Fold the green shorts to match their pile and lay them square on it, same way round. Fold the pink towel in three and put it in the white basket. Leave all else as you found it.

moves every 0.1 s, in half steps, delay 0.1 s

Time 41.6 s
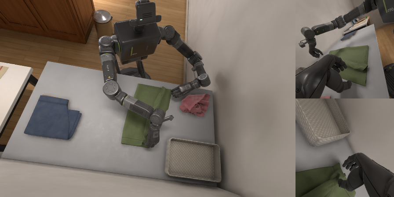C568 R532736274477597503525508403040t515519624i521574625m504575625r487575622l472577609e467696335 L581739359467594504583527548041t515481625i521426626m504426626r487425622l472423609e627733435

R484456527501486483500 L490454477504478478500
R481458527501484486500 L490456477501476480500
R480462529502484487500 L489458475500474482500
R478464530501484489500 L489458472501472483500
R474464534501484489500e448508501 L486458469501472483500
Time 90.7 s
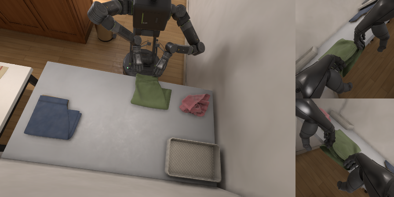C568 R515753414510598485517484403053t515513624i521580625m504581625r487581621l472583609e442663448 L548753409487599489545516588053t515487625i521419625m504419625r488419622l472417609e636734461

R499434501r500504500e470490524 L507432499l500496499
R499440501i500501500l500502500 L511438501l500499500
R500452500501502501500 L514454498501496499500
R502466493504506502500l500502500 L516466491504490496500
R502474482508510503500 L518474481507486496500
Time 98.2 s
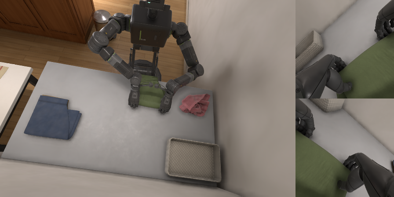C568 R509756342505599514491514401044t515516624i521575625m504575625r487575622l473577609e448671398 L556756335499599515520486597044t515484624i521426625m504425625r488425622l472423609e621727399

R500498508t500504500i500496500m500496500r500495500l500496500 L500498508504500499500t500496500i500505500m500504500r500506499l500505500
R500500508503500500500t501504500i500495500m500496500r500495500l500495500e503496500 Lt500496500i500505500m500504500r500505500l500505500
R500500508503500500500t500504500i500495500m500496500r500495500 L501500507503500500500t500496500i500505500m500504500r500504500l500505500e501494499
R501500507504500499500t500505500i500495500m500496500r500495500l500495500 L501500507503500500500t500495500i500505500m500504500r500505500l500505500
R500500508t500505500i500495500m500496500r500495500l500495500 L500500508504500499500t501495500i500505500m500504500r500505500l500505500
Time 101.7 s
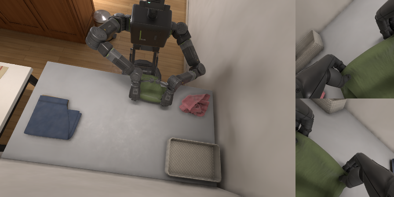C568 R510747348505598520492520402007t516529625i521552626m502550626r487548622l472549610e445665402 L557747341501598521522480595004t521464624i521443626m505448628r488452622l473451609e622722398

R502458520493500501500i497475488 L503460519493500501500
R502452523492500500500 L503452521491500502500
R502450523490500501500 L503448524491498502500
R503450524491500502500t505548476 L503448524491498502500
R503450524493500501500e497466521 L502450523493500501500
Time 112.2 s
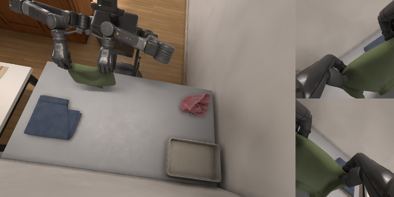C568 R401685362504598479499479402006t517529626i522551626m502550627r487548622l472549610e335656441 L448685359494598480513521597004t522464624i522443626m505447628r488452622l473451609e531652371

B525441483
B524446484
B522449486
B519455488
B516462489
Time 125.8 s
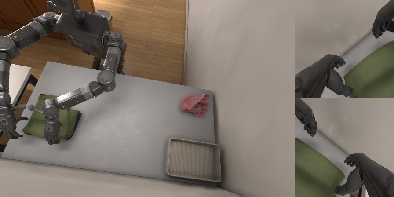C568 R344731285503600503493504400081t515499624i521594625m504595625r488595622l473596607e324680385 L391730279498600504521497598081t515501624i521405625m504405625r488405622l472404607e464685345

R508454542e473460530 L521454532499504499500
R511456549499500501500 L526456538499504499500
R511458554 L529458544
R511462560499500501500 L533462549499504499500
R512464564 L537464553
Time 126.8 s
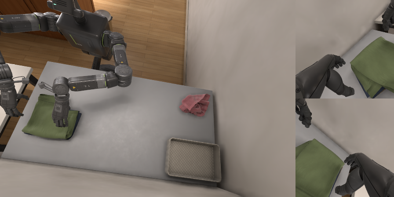C568 R349713316500600501493501400081t515499624i521595625m504595625r488595622l473596607e306661408 L408712303499600500527500596081t515501624i521405625m504405625r488405622l472404607e492675350

R513490569e479482540 L538488555499502499500
R509496546 L525496537
L512498519501502499500
hold
R500498500
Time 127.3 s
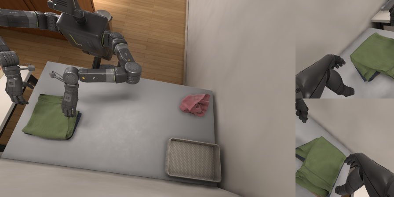C568 R351711328500600500493500400081t515499624i521595625m504595625r488595622l473596607e302659413 L415711313500600500529500596081t515501624i521405625m504405625r488405622l472404607e499674353

hold
hold
hold
hold
hold
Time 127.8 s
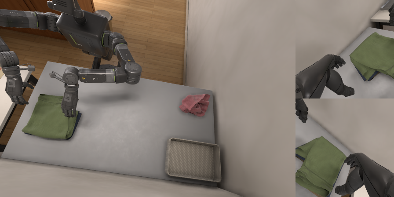C568 R351711328500600501493501400081t515499624i521595625m504595625r488595622l473596607e302659414 L415711313500600500529500596081t515501624i521405625m504405625r488405622l472404607e499674353

hold
B499504504
L500496503 B496514515
B491527529
B486539543
B483549554
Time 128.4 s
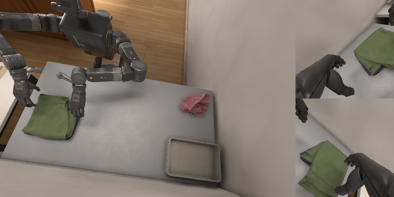C568 R366712324501600501499501400081t515499624i521595625m504595625r488595622l473596607e310658409 L430711313501600500523499597081t515501624i521405625m504405625r488405622l472404607e509674357

B481555560
B480556560
B481552556
B485544548
B488534538
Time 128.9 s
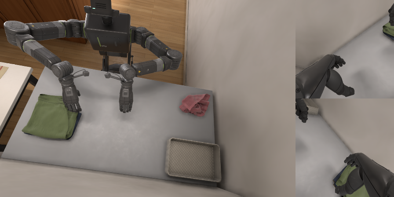C568 R432711320499600501522501402081t515499624i521595625m504595625r488595622l473596607e359658388 L497711324500600500500500600081t515501624i521405625m504405625r488405622l472404607e565674387

B493520523
B498508510
B503506510
B507514521
B511524536
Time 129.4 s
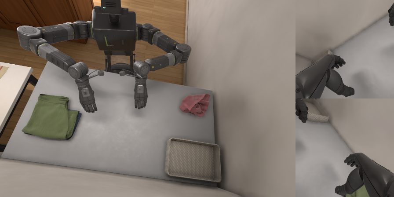C568 R444711320501600501527500404081t515499624i521595625m504595625r488595622l473596607e369659385 L509710328501600500494500600081t515501624i521405625m504405625r488405622l472404607e574674393

B515534550
B517541560
B518546566
B519549571
B520550574
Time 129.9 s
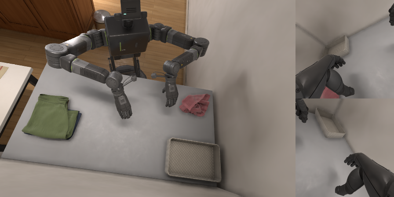C568 R498711313500600501547501412081t515499624i521595625m504595625r488595622l473596607e406658362 L560711334500600501473499596081t515501624i521405625m504405625r488405622l472404607e605674411

B520549573
B519547570
R500498503 B517542562
B514536553
B512528542
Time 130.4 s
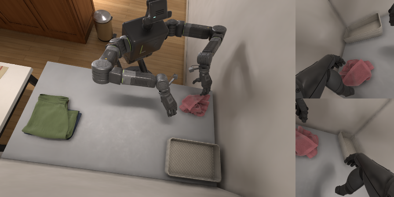C568 R566711321499600500569501428081t515499624i521595625m504595625r488595622l473596607e469658342 L620711358499600500448500585081t515501624i521405625m504405625r488405622l472404607e645674448

B508519529
B504510515
hold
hold
hold
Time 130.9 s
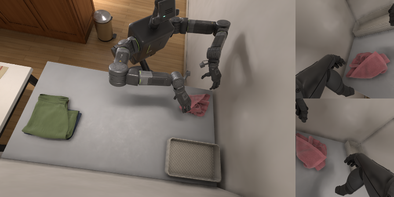C568 R578711325500600500573501432081t515499624i521595625m504595625r488595622l473596607e480659340 L629710365500600500444500583081t515501624i521405625m504405625r488405622l472404607e651674456

hold
hold
hold
hold
hold
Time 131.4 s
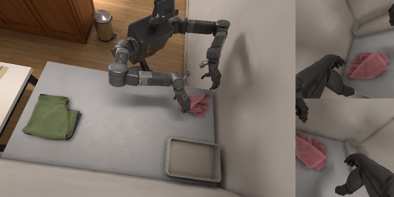C568 R578711325499600500573501432081t515499624i521595625m504595625r488595622l473596607e481659340 L630711365500600500443500582081t515501624i521405625m504405625r488405622l472404607e651674456

R504498502503504500500t500505500i500495500m500496500r500497500l500497501
R514498501505510503500t500511500i500489500m500491500r500491500l500492503
R524500500510516505500t500514500i500486500m500487500r500488500l500491502
R530502500512520505500t500513500i500487500m500488500r500488500l500489501
R531504499514524506500t500512500i500487500m500488500r500488500l500488500
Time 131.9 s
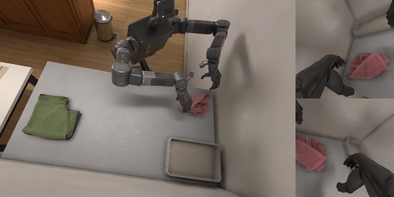C568 R582711325497600505568506427057t515511624i521582625m504584625r488584622l473586609e485658341 L630711365500600500443500582081t515501624i521405625m504405625r488405622l472404607e651674456

R530506497514524506500t500510500i500495500m500489500r500489500l500489500 L499498501
R530508497514524506500t500502500i500496500m500496500r500495500l500496500
R528510499514524506500t500502500i500497500m500497500r500497500l500497500
R528510499512524505500i500499500m500499500r500498500
R527512500512522505500t501511498i500495499m500496499
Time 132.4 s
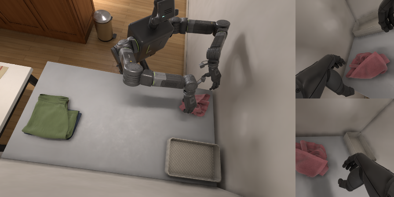C568 R590714324494598520548520415036t515521624i521571625m504572625r488572622l473574609e501659342 L630711365500600500443500582081t515501624i521405625m504405625r488405622l472404607e651674456

R526514499514522506500t501500500i500501500m500501500
R524516497514524506500t501508499i500495500m500498500
R524518497514524506500t499497501i500501501m500500501
R523520498514524506500t500504500i500498500m500499500
R523520498514522506500t499496501i501502500m500501500
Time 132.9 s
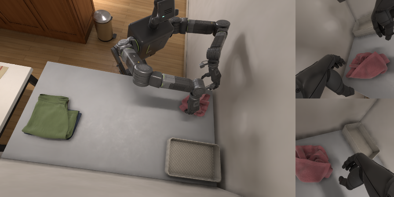C568 R596718324494595532531532411028t515526624i521569625m504570625r488571622l473574609e511662344 L630711365500600500443500582081t515501624i521405625m504405625r488405622l472404607e651674456

R523522498512522505500
R521524500512524505500i500502500
R520524498514524506500t500498500
R520526498514522506500
R518530500514522504500
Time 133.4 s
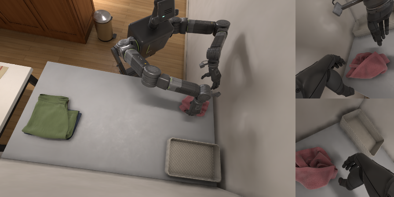C568 R603724324496589544510545411033t515523624i521571625m504571625r488571622l473574609e523668347 L630711365500600500443500582081t515501624i521405625m504405625r488405622l472404607e651674456

R517540501515522502500
R514546498517520501500
R511542498516516499500
R507532499510512499500
R501518501504508499500
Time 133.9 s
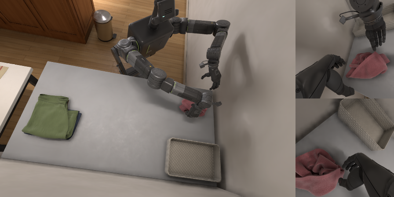C568 R607735324503583556495556418033t515523624i521571625m504571625r488571622l473574609e533678349 L630711365500600500443500582081t515501624i521405625m504405625r488405622l472404607e651674456

hold
hold
hold
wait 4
R494498500
hold
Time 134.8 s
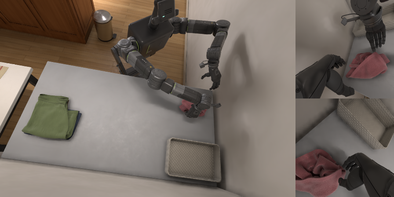C568 R608736324505582557493557418033t515523624i521571625m504571625r488571622l473574609e534680350 L630711365500600500443500582081t515501624i521405625m504405625r488405622l472404607e651674456

hold
hold
R499504501
R500510503
R500520503
R500524503
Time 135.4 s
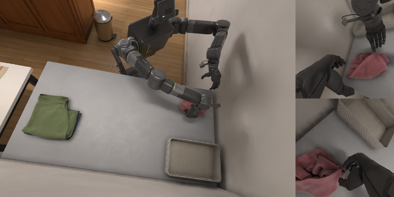C568 R608738324505582557493557418033t515523624i521571625m504571625r488571622l473574609e534681349 L630711365500600500443500582081t515501624i521405625m504405625r488405622l472404607e651674456

R500528503
R498528504
R497522503
R496514501
R496506501
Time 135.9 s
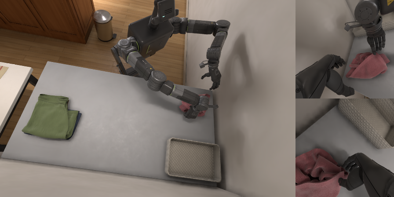C568 R608744324505582557493557418033t515523624i521571625m504571625r488571622l473574609e534684349 L630711365500600500443500582081t515501624i521405625m504405625r488405622l472404607e651674456

R497502503
hold
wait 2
R497496503t500503500i500498500m500498500r500497500l500498500
R498494504t500505500i500496500m500496500r500495500l500495500
R497494505t500505500m500496500r500495500
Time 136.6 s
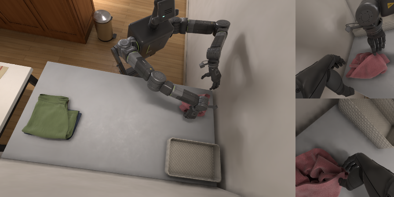C568 R608745325505582557493557418031t515524624i521570625m504570625r488569622l473573609e534684349 L630711365500600500443500582081t515501624i521405625m504405625r488405622l472404607e651674456

R498494507t500504500i500496500m500496500r500495500l500495500
R497494505t500504500i500496500m500496500r500495500l500495500
R497494505t500504500i500496500m500496500r500495500l500495500
R497494505t500504500i500496500m500496500r500495500l500494500
R498494507t500504500i500496500m500496500r500495500l500494500
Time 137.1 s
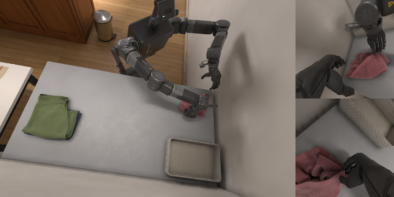C568 R608745326505582557493557418018t515531624i521564625m504564625r488562622l472565609e533684348 L630711365500600500443500582081t515501624i521405625m504405625r488405622l472404607e651674456

R498494507t500504500i500496500m500496500r500495500l500494500
R497494505t500504500i500496500m500496500r500495500l500494500
R497494505501500499500t500504500i500496500m500495500r500495500l500494500
R497494505t500505500i500496500m500495500r500495500l500494500
Rt500505500i500495500m500495500r500495500l501494500
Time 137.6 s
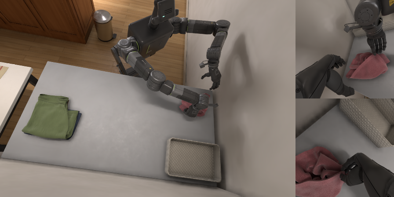C568 R608744327505582557493557418006t515537624i521558625m504558625r488554622l472555610e533683348 L630711365500600500443500582081t515501624i521405625m504405625r488405622l472404607e651674456

R497496503t500505500i500495500m500495500r500495500
Rt500506500i500494500m500495500
Rt500507499i500493499m500495500
Rt500506499
Rt501521492i499488495m500494497
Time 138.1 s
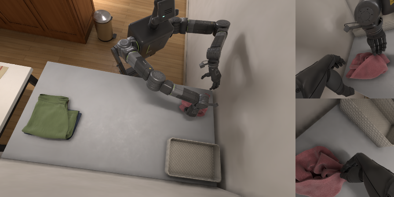C568 R608743328505582558493558419000t515539626i521553626m504551626r488548622l473549610e533683348 L630711365500600500443500582081t515501624i521405625m504405625r488405622l472404607e651674456

R496494501497500500500t503537483i498480491m501490494 L497500503
R493484504496498501500t505545475i497475488m501488493r500499500 L498504507500502500500
R490472507491498502500e494472503 L499508511500504500500
R488462511487496501500 L498514515500506500500
R485456513484496501500 L499516517499508499500
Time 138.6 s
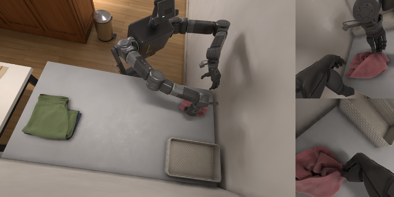C568 R608741328504583555493555417000t515543625i521552626m502549625r488547622l473549610e531680348 L630712366500600500445500583081t515501624i521405625m504405625r488405622l472404607e652675457

R484456515484496501500m503489494 L499518520499508499500
R482460516483496502500 L500518518500508500500
R481462517483494502500 L499516517500506500500
R479464519484494501500 L499516517500506500500
R476464519483494499500 L498516518500506500500
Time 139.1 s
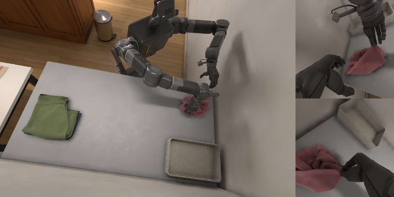C568 R604732331501590543497543410000t516543625i522551626m507550626r488547622l473549610e526669348 L631717370500600500450500587081t515501624i521405625m504405625r488405622l472404607e654678462

R475466523483494499500 L498516518500508500500
R474466525483494499500 L498514518500508500500
R473468527484496501500 L498514518500506500500
R472470525483496502500 L498514518500506500500
R469472528483496502500e478460514 L496514517500506500500
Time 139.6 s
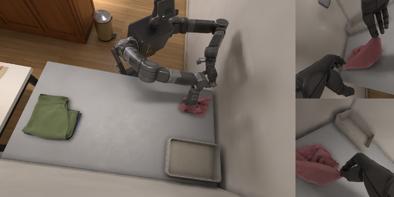C568 R598724336500596529501529404000t516543625i522551626m507550626r488547622l473549610e519658349 L631721375500600500455500589081t515501624i521405625m504405625r488405622l472404607e655681467

R469474531482494500500e478458517 L496514517500508500500
R470478529484494501500 L496512517
R475484523489496499500 L498508513500504500500
R484490515493498501500 L498504507
R490494507 L497500503500502500500
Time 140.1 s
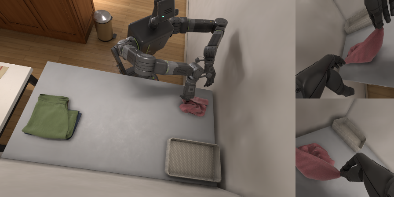C568 R592718342499599515505515401000t516543625i522552626m507550626r488547622l473549610e513649352 L630725379500600500460500592081t515501624i521405625m504405625r488405622l472404607e656684472

hold
hold
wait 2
R499498501499500499500 L497498500
hold
hold
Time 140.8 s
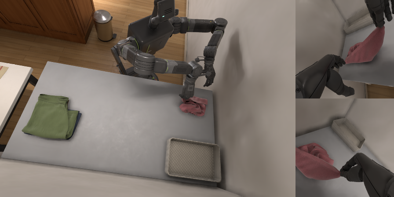C568 R591718343499599514505514401000t517543625i522552626m507550626r488547622l473549610e512649352 L630725379500600499461500592081t515501624i521405625m504405625r488405622l472404607e656684472

L497498500
hold
L497498500
hold
B498500496
B494502484
B487505467
B481507451
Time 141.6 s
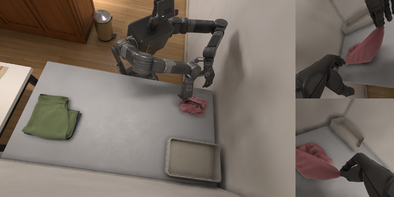C568 R587718342499599514502514401000t517543625i522552626m507550626r488547622l473549610e510649354 L627726377500600500464500593081t515501624i521405625m504405625r488405622l472404607e656684471

B476508440
B474509434
B473510433
B476509439
B480507448
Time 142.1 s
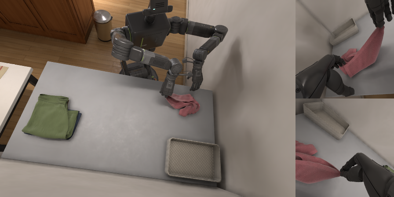C568 R555718345503599513480514403000t517543625i522552626m507550626r488547622l473549610e485648372 L603725369500600500486500599081t515501624i521405625m504405625r488405622l472404607e653684454

B485505461
B492503477
R497498500
hold
hold
